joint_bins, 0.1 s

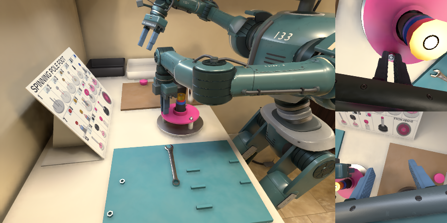R joints 126 73 -107 112 -81 73 15, 474 -302 273, 46 21 -86, 43 -90 1, 66. L joints 88 -2 -95 80 -92 85 -81, 420 -98 72, 1 0 -100, -29 96 0, 12. Torso joints 366. Base. Camera 517 580 477, -14 -85 -52, -99 16 0

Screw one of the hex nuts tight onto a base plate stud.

128 128 128 128 128 128 128 153 129 129 127 130 127 127 83 0 128 128 128 128
